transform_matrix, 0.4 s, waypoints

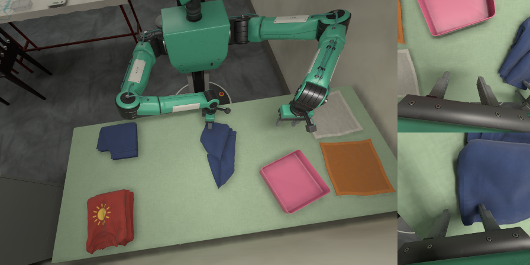R 447 13 16, 10 -3 -99, 97 -23 10, 58. L 619 317 235, 0 0 -100, -17 -99 0, 55. Base. Camera 916 -61 947, -41 0 -91, 14 99 -6
right matrix: 0.233 0.967 0.100 0.447 0.972 -0.232 -0.029 0.013 -0.005 0.104 -0.995 0.016; gripper: 0.058
left matrix: 0.986 -0.169 -0.003 0.619 -0.169 -0.986 -0.002 0.317 -0.003 0.002 -1.000 0.235; gripper: 0.055
base: 0.000 0.000 0.000

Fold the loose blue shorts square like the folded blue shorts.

right matrix: 0.232 0.969 0.085 0.449 0.973 -0.231 -0.027 0.013 -0.007 0.089 -0.996 0.014; gripper: 0.053
left matrix: 0.986 -0.169 -0.003 0.620 -0.169 -0.986 -0.002 0.317 -0.003 0.003 -1.000 0.235
